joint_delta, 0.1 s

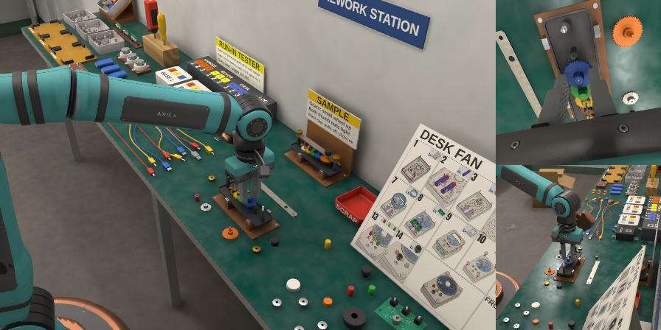R joints 30 0 109 0 71 -105, 568 -290 873, 0 0 -100, -96 26 0, 25. Camera -124 -869 1639, 61 52 -60, 64 -76 0

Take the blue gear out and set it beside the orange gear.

R500501507500491499500
